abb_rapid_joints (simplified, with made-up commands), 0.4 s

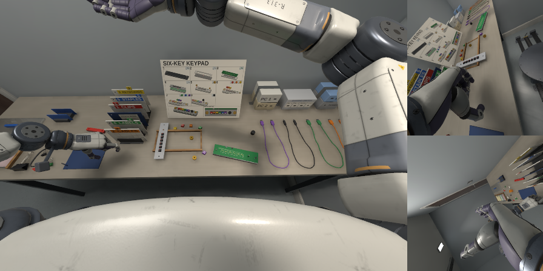R joints 99 19 -82 93 -27 12 -79, 508 199 596, -21 78 59, 41 61 -67, 96, tips 15 -12 123, 21 106 124, 4 106 125, -13 107 122, -28 104 102. L joints 56 97 -86 110 126 -43 -77, 360 410 92, 0 -1 -100, -43 90 -1, 41, tips 15 -9 117, 15 -85 118, 7 -44 74, -10 -40 66, -22 -39 59. Torso joints 732. Base. Head 0 58. Camera 119 0 629, 53 0 -85, 0 -100 0
T_ROB_R: MoveAbsJ [98.6,18.8,-81.6,92.9,-27.4,11.9,-79.4], v10, fine, tool0;
T_ROB_R: g_MoveTo 96.0;
T_ROB_R: Set_thumb [15.0,-12.1,123.1];
T_ROB_R: Set_index [21.1,105.7,124.2];
T_ROB_R: Set_middle [4.0,106.3,125.3];
T_ROB_R: Set_ring [-12.5,106.7,121.6];
T_ROB_R: Set_little [-28.1,104.4,102.2];
T_ROB_L: MoveAbsJ [55.6,96.7,-85.6,109.9,125.7,-42.9,-77.0], v10, fine, tool0;
T_ROB_L: g_MoveTo 41.0;
T_ROB_L: Set_thumb [14.9,-8.6,117.4];
T_ROB_L: Set_index [14.9,-85.4,118.4];
T_ROB_L: Set_middle [6.6,-43.8,74.1];
T_ROB_L: Set_ring [-9.7,-40.5,65.9];
T_ROB_L: Set_little [-21.6,-39.4,59.2];
Set_torso [731.8];
Set_base [0.0,0.0,0.0];
Set_head [0.0,58.0];

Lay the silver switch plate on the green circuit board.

T_ROB_R: MoveAbsJ [92.9,22.3,-82.4,98.8,3.2,-17.6,-69.9], v400, fine, tool0;
T_ROB_R: Set_thumb [14.9,-12.0,123.1];
T_ROB_L: MoveAbsJ [55.6,96.6,-85.7,109.6,126.0,-42.9,-77.3], v10, fine, tool0;
T_ROB_L: g_MoveTo 40.9;
T_ROB_L: Set_thumb [14.9,-8.5,117.4];
T_ROB_L: Set_index [15.0,-85.2,118.4];
T_ROB_L: Set_middle [6.6,-43.1,73.7];
T_ROB_L: Set_ring [-9.7,-40.7,65.2];
T_ROB_L: Set_little [-21.5,-39.6,58.5];
Set_head [0.1,58.0];
